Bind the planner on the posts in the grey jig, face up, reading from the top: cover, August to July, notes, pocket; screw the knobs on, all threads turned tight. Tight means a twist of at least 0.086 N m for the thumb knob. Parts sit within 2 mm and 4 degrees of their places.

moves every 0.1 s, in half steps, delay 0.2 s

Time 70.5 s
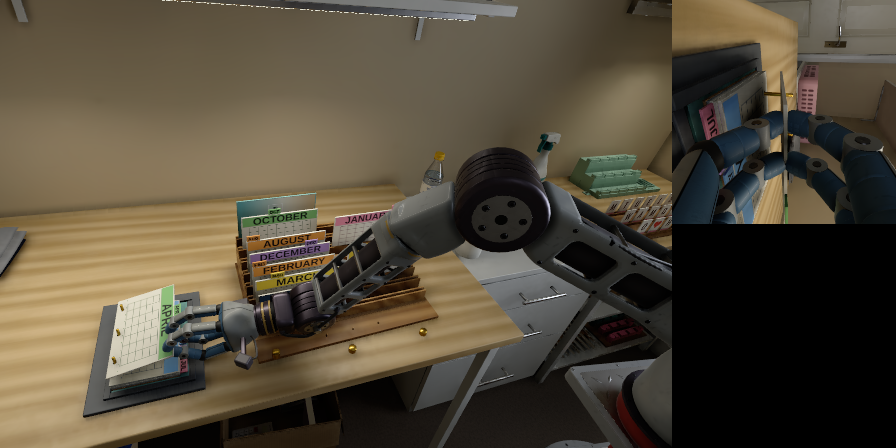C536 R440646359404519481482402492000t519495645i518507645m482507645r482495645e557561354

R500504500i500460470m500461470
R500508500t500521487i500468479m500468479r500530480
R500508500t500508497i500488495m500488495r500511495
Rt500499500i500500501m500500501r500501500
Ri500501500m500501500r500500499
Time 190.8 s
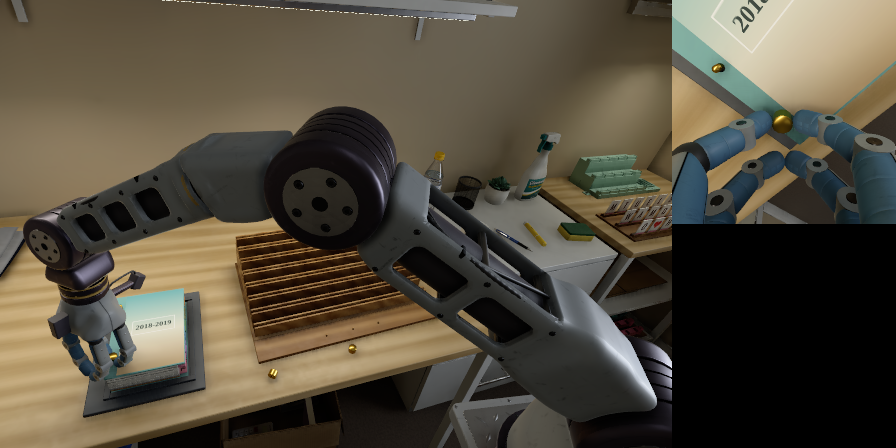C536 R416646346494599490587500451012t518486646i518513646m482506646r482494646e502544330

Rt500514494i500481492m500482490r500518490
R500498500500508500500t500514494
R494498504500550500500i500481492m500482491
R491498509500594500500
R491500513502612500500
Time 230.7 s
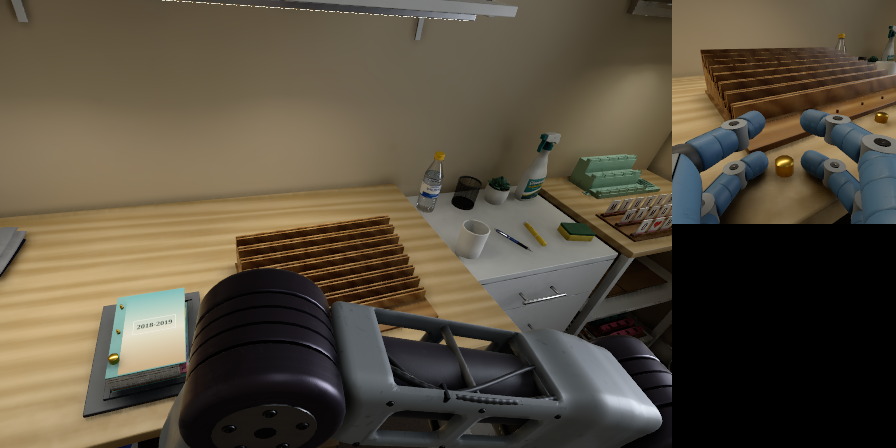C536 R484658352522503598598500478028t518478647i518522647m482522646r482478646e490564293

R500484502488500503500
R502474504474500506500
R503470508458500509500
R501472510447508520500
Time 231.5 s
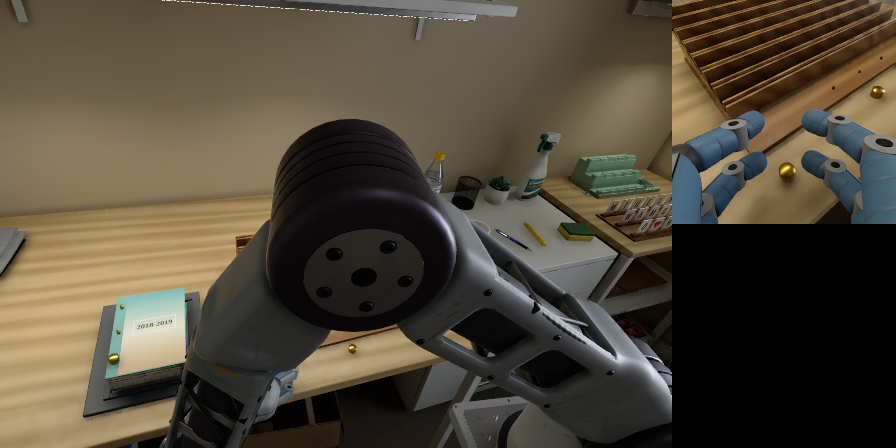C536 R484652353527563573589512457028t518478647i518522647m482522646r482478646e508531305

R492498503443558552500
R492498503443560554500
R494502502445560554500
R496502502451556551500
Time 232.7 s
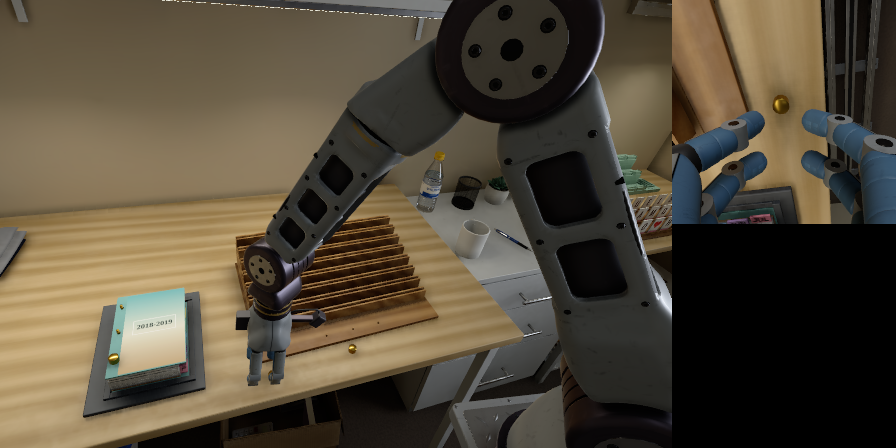C536 R480653352489599498517500401028t518478647i518522647m482522646r482478646e534512331

hold
R500514502
R498528502500500502500t500502500i500498500m500499500r500501500
R498530502
R500522502t500505498i500493498m500494498r500506498
R500518502t500501500i500499500m500499500r500501500
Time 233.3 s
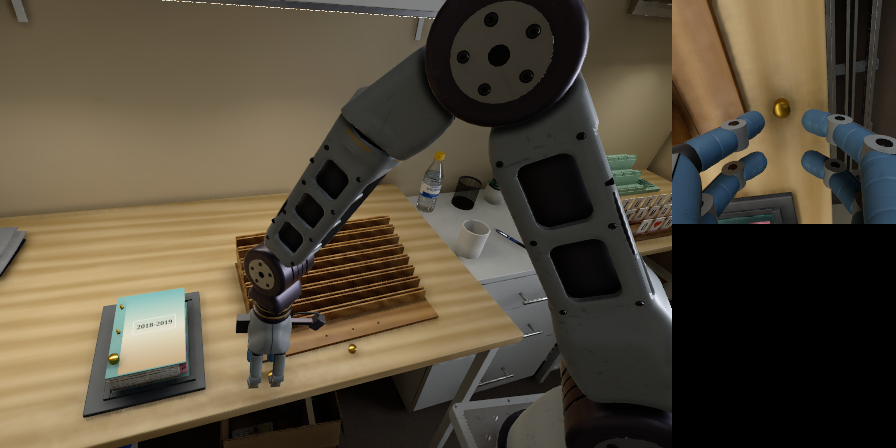C536 R479657353488599498517500401026t518479647i518521647m482521646r482478646e531514333

R500516500t500501500i500499500
R500512500t500503500i500496499m500496500r500503500
Rt500499501i500501501m500500501r500500501
Ri500502501
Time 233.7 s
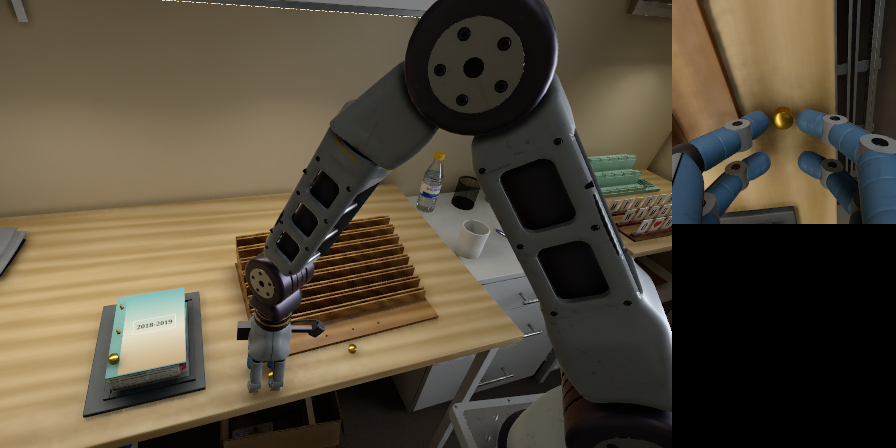C536 R479660353488599498517500402021t518481646i518518646m482519646r482480646e529516334

hold
Ri500503501
R500502498t500497501i500504501
R500500500t500501501i500500501m500498500r500502500
Rt500505500i500496500m500494500r500505500
Rr500505500
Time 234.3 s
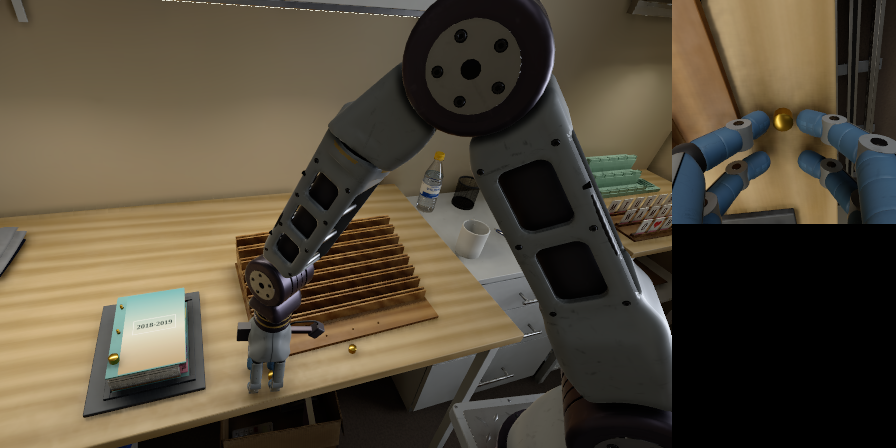C536 R479660353488599498517501401021t518482647i518518647m482519647r482481647e529516334

Rt500506500i500494500m500494500r500505500
Rt500501500i500499500m500494500r500505500
Rm500494500r500505500
Ri500500499m500494499r500506499
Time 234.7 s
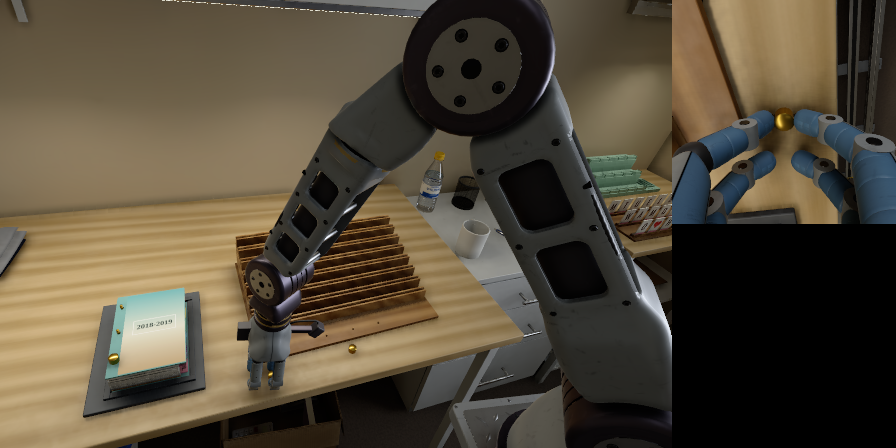C536 R479660353488599498517500401014t518486647i518515647m482512647r482486647e529516334

Rm500494500r500506500
Rm500496500r500505500
Rr500505500
Rt500505498i500493498m500494497r500505497
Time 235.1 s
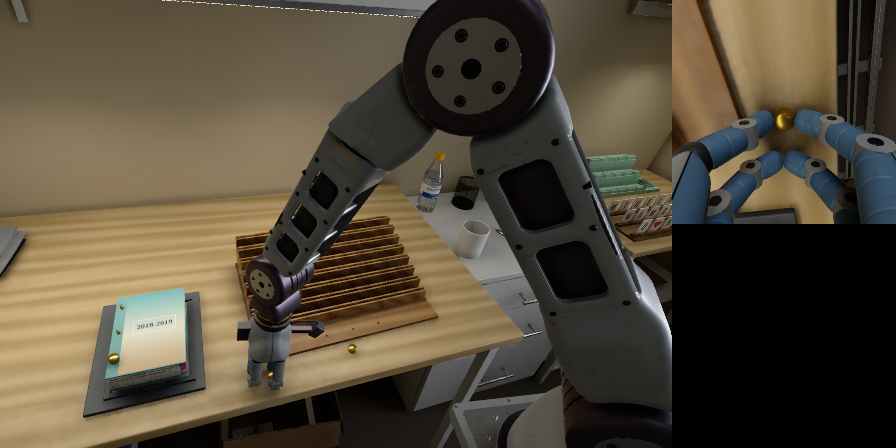C536 R479660353488599498517500401015t518486647i518516647m482506647r482492647e529516334

Rt500509496i500487495m500488493r500511493
R500500500t500513495i500483493m500483491r500515491
R500488500
R496474500498498500500t500511496m500485492
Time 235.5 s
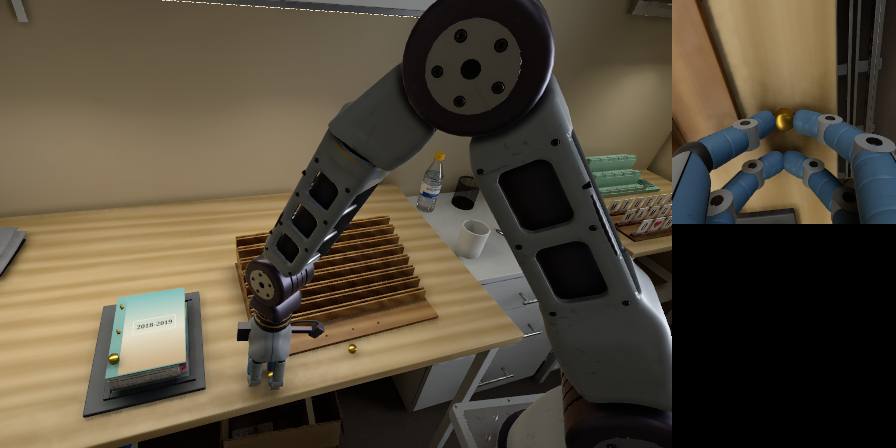C536 R479660353488599498517500402011t518487646i518514646m482504646r482493646e529516334

R478464503498492498500t500509497i500487495m500488494r500512495
R456460507498486496500t500505498i500492497m500492496r500507497
R427460511496478496500t500504498i500494498m500494497r500506498
R403462514494470496500
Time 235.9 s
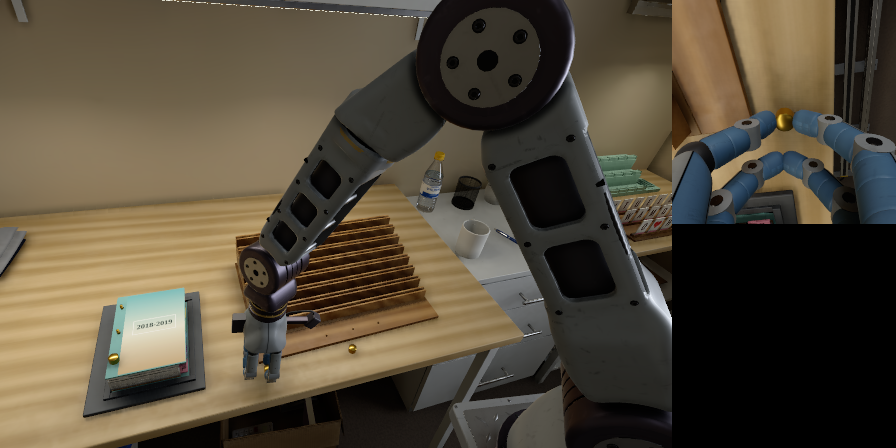C536 R473652354490599496525498403012t518487647i518514646m482505646r482493646e531514333

R389466513494464496500t500505498
R383470514496464496500
R381478514496464498500
R381482512498462500500t500506498i500492498m500493497r500507497
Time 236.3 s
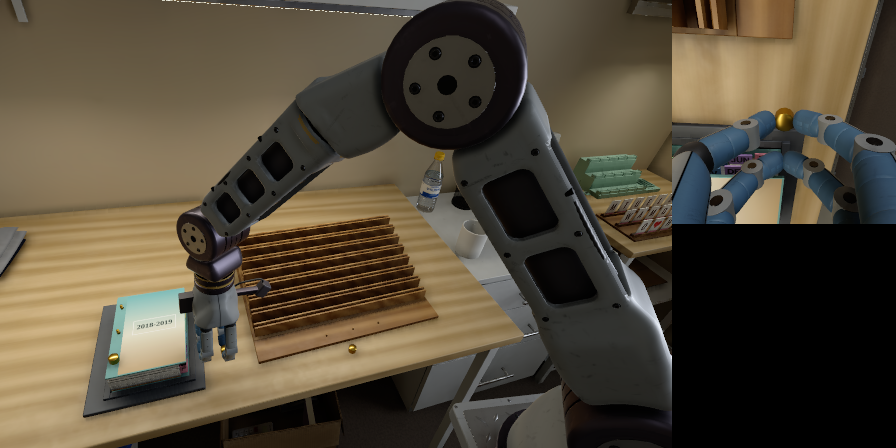C536 R449645357495599490549494413012t518487647i518515646m482505646r482493646e522522334

R382486510500462502500t500507497i500491497m500491496r500509496
R386490508500464506500t500508497i500489496m500489495r500511495
R392492505503464508500t500509496i500487495m500488494r500512494
R404492502503466510500t500510496i500485494m500486493r500513494
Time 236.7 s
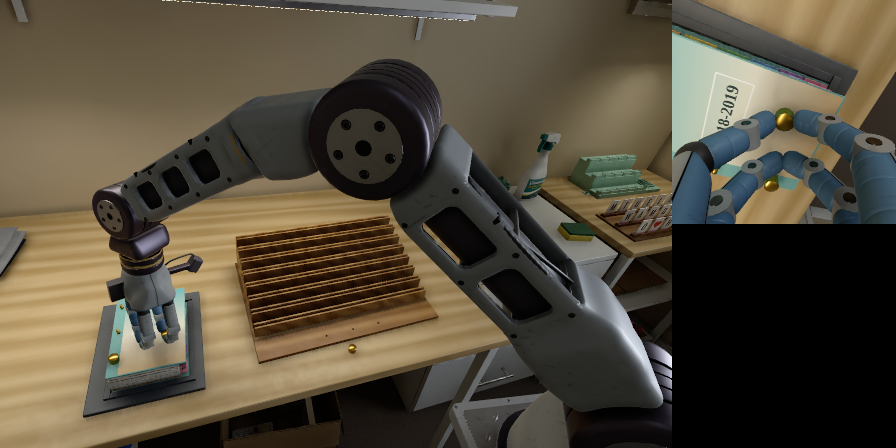C536 R424642358497599489572494430011t518488646i518515646m482505646r482493646e508538336

R428494501503476510500t500511495i500484493m500485492r500515493
R454496499503486508500
R478498499502492504500
hold
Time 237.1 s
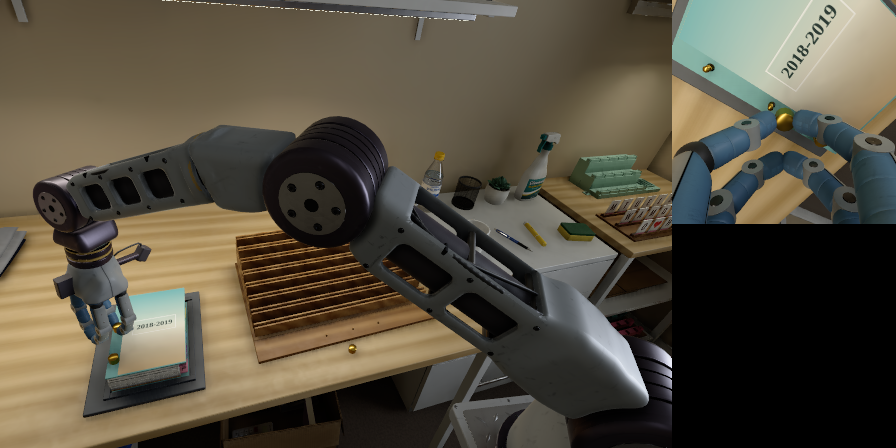C536 R411641358494599490582499442011t518488646i518514646m482504646r482494646e500550336

hold
R500500500
R500502502
R503506508
R505512514
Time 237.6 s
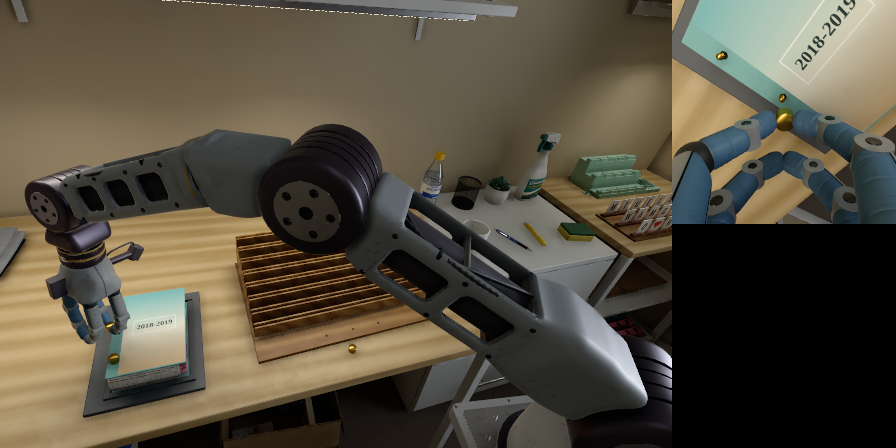C536 R410641359493599490583500444011t518488646i518514646m482504646r482494646e500551336

R505514510498502500500
R502512504
R502512500500500500500
R500512500
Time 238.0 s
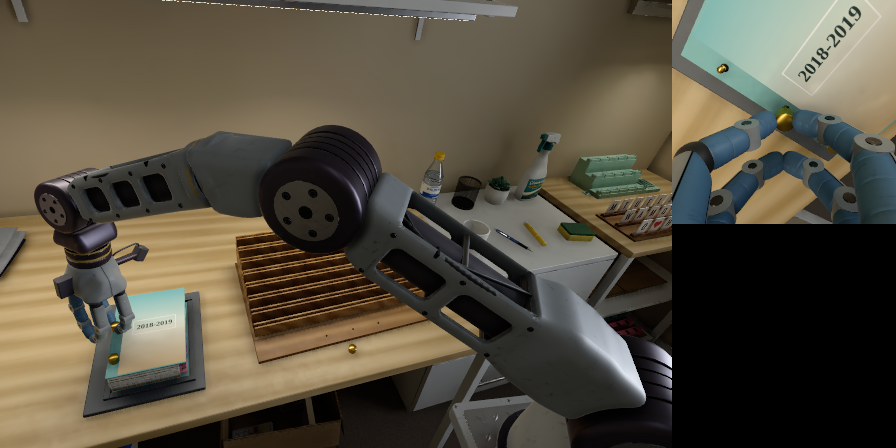C536 R411643361493599489582500443011t518488646i518514646m482504646r482494646e500552337

R500510500
R500510500
hold
hold
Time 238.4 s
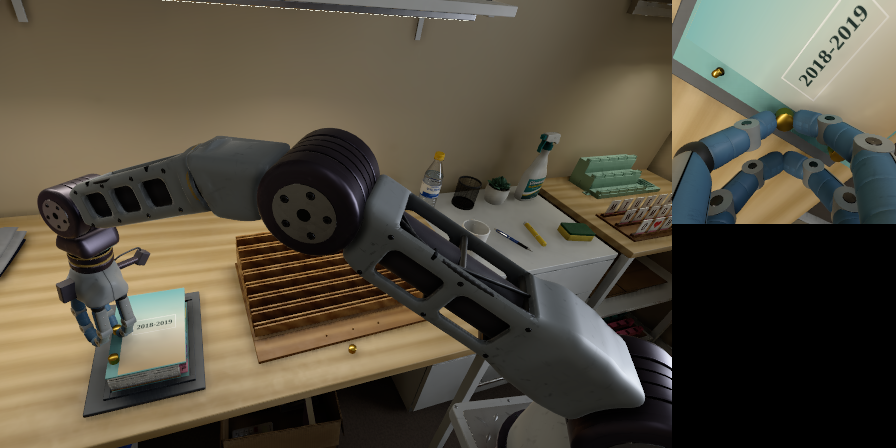C536 R411645361493599490582500443011t518488646i518514646m482504646r482494646e499553337

hold
R496504504500550500500t500512495i500482492m500483491r500517491
R491504509500598500500i500481492
R493504513500614500500m500482490
R495504512502614500500
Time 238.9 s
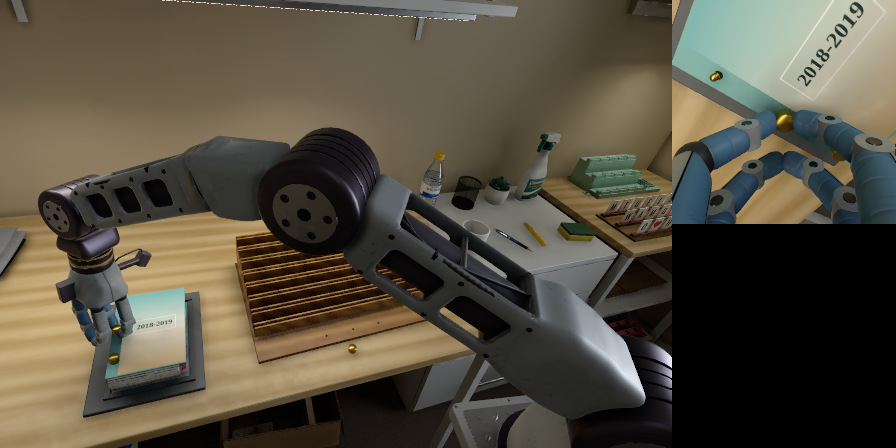C536 R410645362490599493557500418010t518488646i518514646m482504646r482494646e500551337

R497504514502614500500
R501504514500614500500
R505504514500614500500
R507504514500614500500
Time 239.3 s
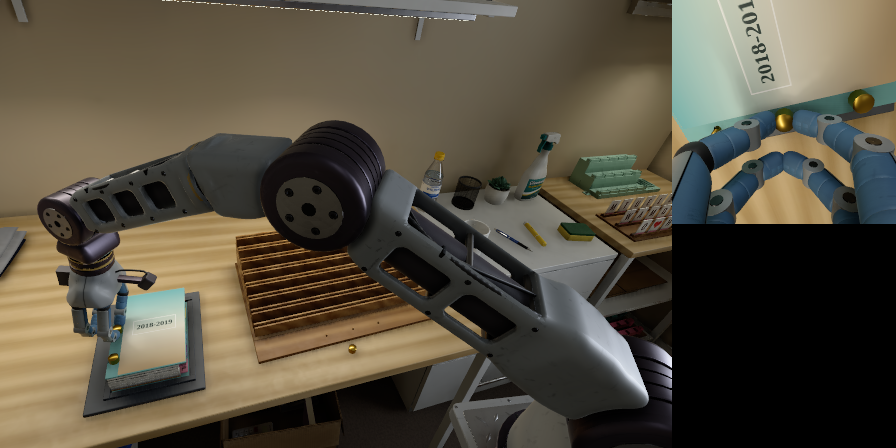C536 R409646365488599502487500401010t518488646i518514646m482504646r482494646e500549335

R509504511502614500500
R511504509502614500500
R512504505502614500500
R514504503500618500500
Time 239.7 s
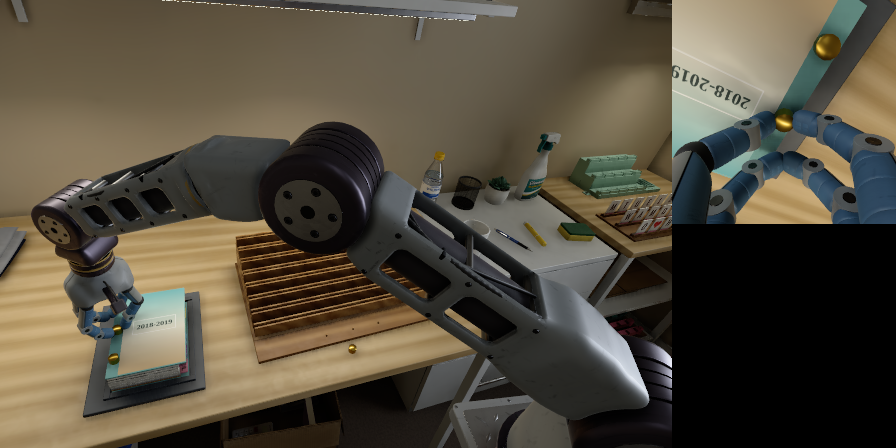C536 R411646368493599510417500444010t518487646i518513646m482504646r482494646e500550334

R514504499500620500500
R514504497502620498500
R514504493502618498500
R511504491502618500500
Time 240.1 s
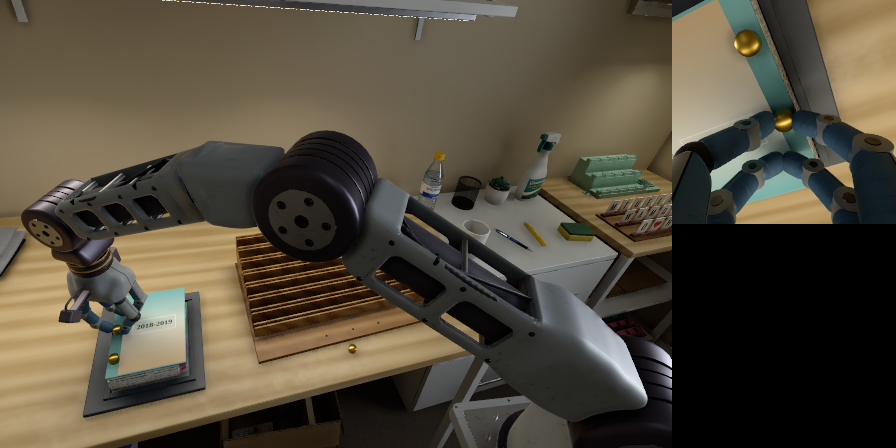C536 R415646368503599511404500527010t518487646i518513646m482504646r482494646e498554334

R509504487502620500500
R507502485502620498500
R505502486500620498500
R501504484500620500500
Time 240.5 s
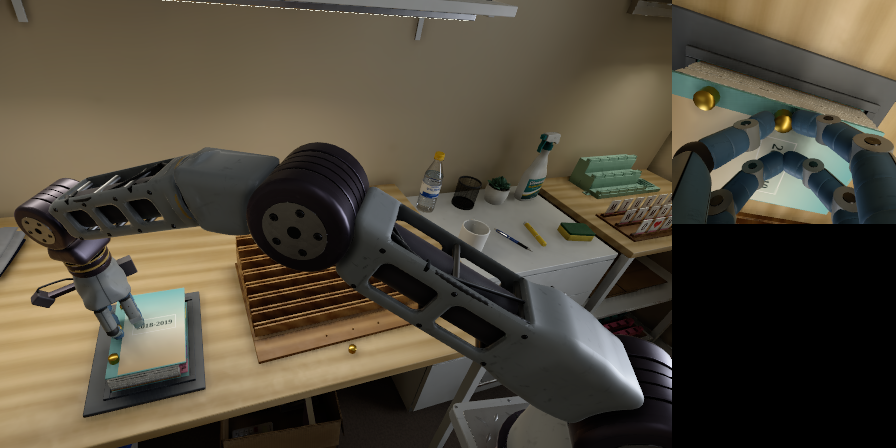C536 R417646365511599504471500596010t518487646i518513646m482504646r482494646e497557335

R497504484502620500500t500514494i499483493
R495502486500620498500
R491504487500620498500
R489504489500618500500
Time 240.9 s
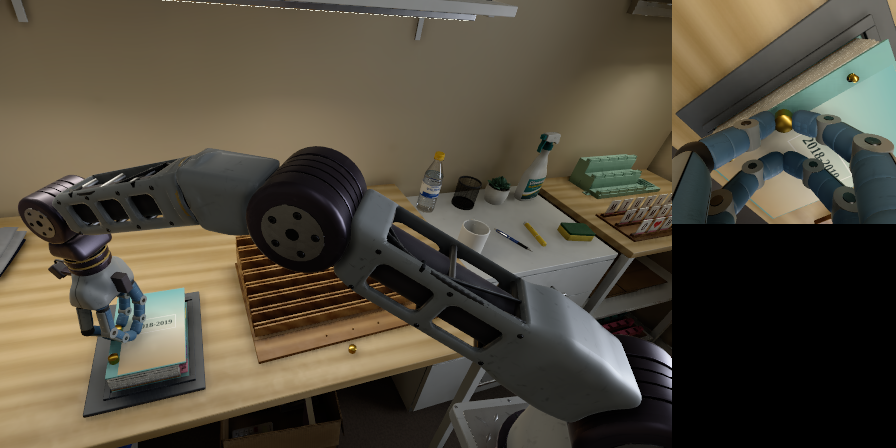C536 R417646362510599495546500589010t518487646i518514646m482504646r482494646e497558337

R487504493500618500500
R486502495500620500500t501513494m500483491
R488502497500598498500t500506497i500492497m500492496r500508496
R492502499500566498500t499500500i500500501m500499500r500500501
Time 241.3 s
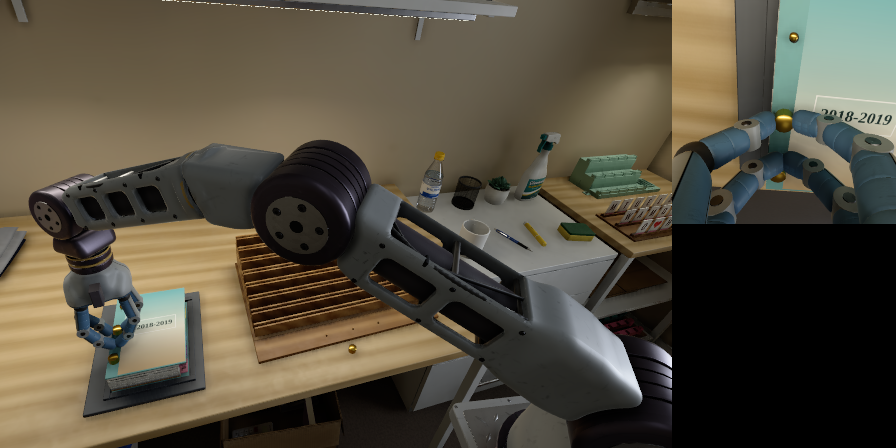C536 R414646360502599488598501520010t518488646i518514646m482504646r482494646e498555337

R496504500500536500500t499500500i500501500m500501500r500499500
Rt500499500
Ri500501499m500501499r500500499
Rt500499500i500501500r500499500
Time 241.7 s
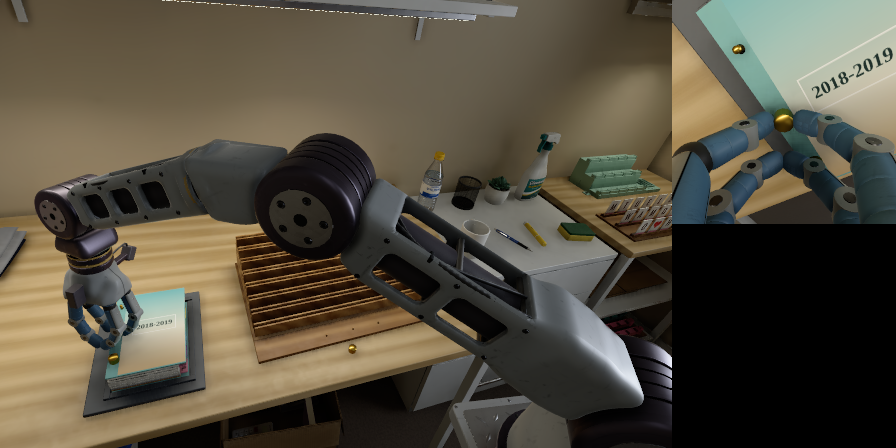C536 R412646360497599488597500478014t517486647i518515646m482506646r482492646e499554337

Rt500495500i500506500m500505500r500495500
Rt501493499i500507500m500511500r500490500
Rt501495500m500512501
Rt500499500i500503501r500493501
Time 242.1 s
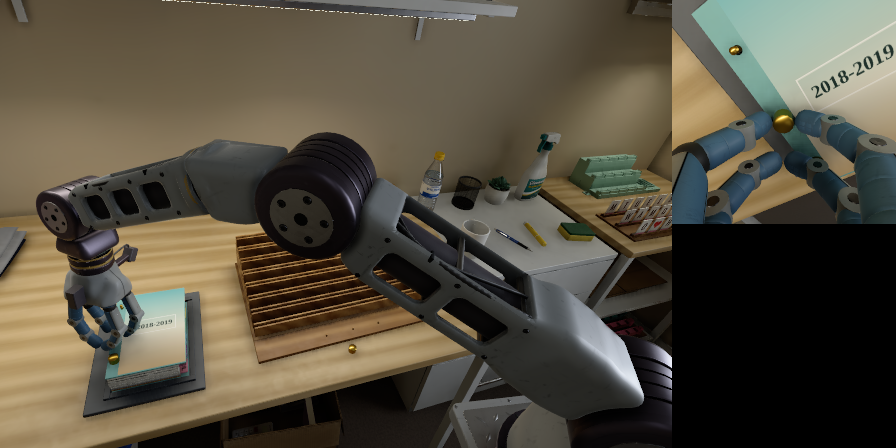C536 R412646360497599488597500478025t518480646i518521646m482513646r482486646e499554337

R504498500500470500500t500502501
R510496499500426500500t500502500i500500501
R514498501498396500500i500499500
R514500503498388500500i500498500
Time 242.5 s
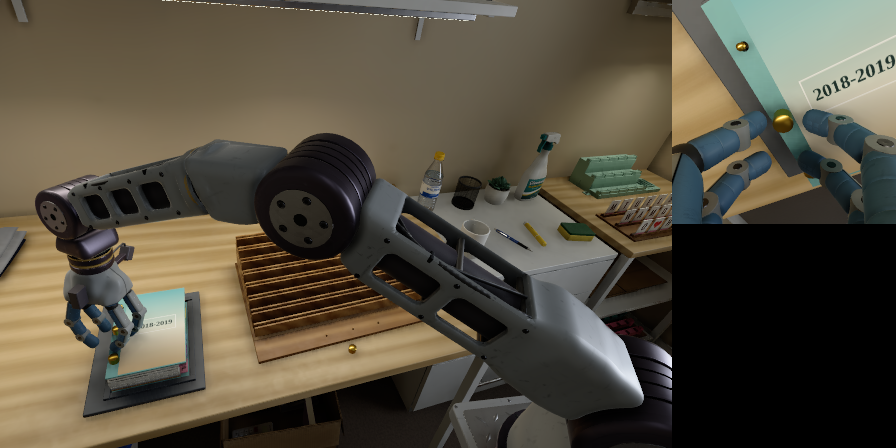C536 R414646360500599488600500503026t518480647i518523647m482519646r482481647e498555337

R513500507500388500500i500497500
R511498509500388500500
R509500511498386500500
R507500514498386500500
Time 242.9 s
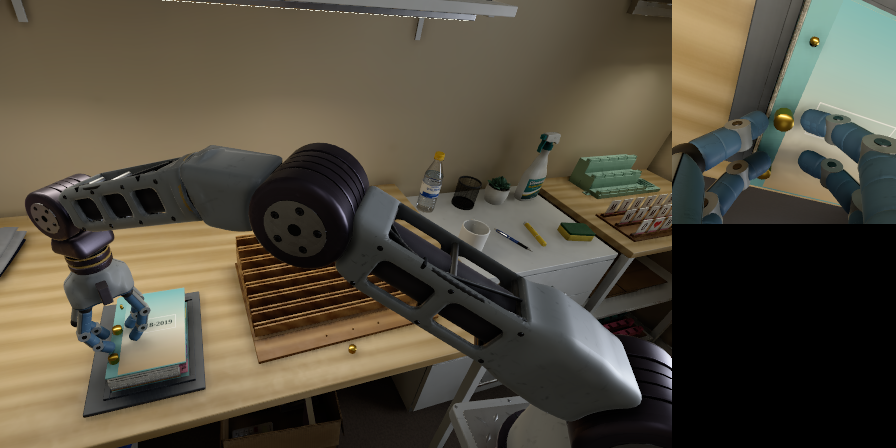C536 R417645361509599492564500577023t518481647i518520647m482519647r482481647e497557337

R503500516500388500500
R501500516500388500500
R497500514498388500500
R495500512498388500500
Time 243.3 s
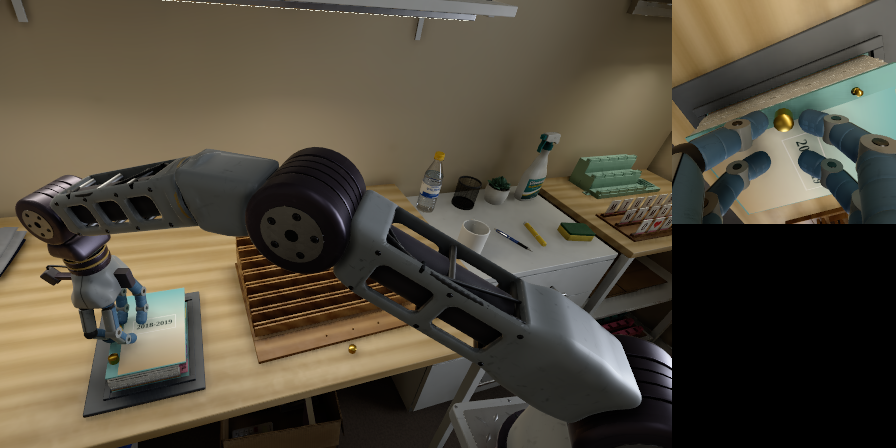C536 R418646365512599502484500599023t518481647i518519647m482519647r482481647e497557335

R493500511500388500500
R489500509500386502500
R486500507498386502500
R486500505498388500500
